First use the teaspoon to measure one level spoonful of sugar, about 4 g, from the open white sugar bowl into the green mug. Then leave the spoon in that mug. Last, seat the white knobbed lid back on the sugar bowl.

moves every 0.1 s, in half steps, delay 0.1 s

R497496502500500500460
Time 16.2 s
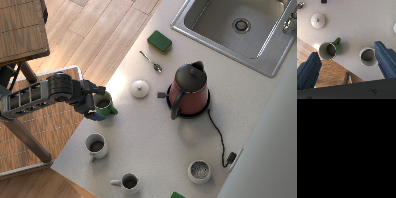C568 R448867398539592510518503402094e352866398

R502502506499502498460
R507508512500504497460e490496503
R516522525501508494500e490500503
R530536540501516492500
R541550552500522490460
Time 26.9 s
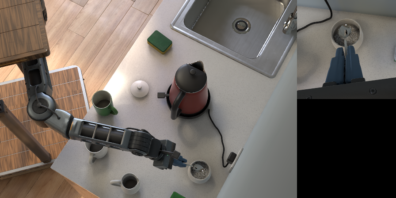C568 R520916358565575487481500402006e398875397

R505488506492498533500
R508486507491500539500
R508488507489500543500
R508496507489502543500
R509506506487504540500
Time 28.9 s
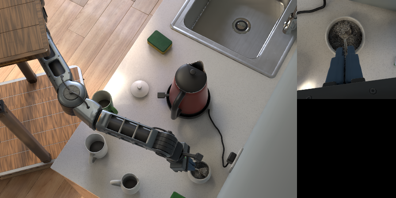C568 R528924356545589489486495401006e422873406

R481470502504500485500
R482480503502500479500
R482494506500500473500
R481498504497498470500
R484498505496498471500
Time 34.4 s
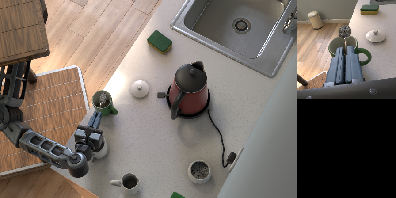C568 R439911406522532592597500476006e353909402

R487498510500494500500
hold
R497496502
hold
hold
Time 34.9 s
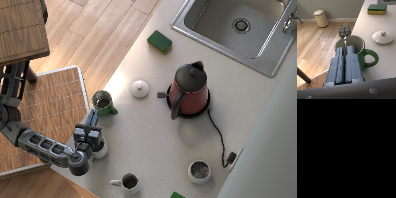C568 R437911408518532593598500481006e351907402

hold
R498498501494498502500e503502500
R498498501487498502500e504500499
R500498500480500503500
R499498498472500506500e501482494
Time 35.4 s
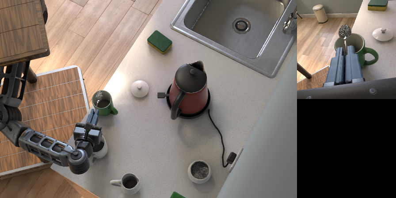C568 R438911408517539591598500481006e352907402

R499496498465500506500
R500496500465500506500e498476494
R500496500465500506500
R500494500465500506500e501478494
R497490502465500506500
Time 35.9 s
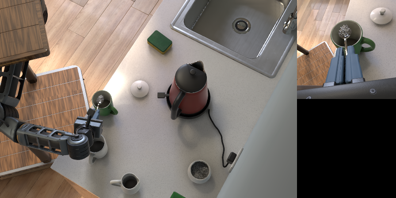C568 R438911407514567573598500481006e351900400

R498490504465500506500e496472495
R498490507463500507500e499476496
R500492510463500507500e504474495
R500490513465498506500
R499490516465498506500
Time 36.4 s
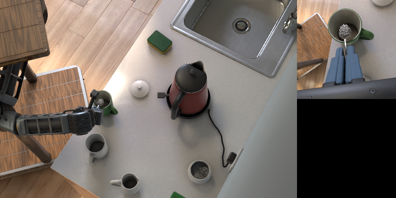C568 R439909409509588546598500481006e351893399

R500494517465500506500e496450495
R501496522465500506500e499436496
R500502527465500506500e499418498
R502510533465500506500e503410500
R503520538469500506500e513430500
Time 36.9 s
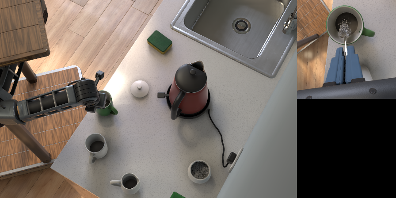C568 R440910415502599513598501481006e351877397

R504528539472500503500
R502532533481500502500
R500532523491500502500
R500526513
R500514507
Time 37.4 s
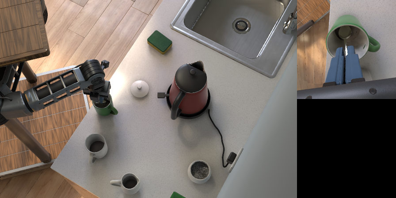C568 R441919423499600494598500481006e356867397

R498504504
hold
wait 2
R498498501
R498500501
R498502501
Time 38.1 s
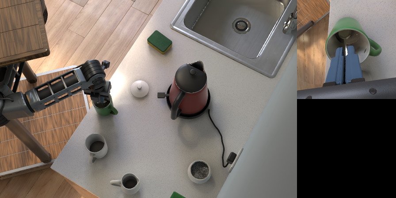C568 R441920423499600495598500481006e357869397

R498504501
R498506501
R497508500
R497506500
R498506501
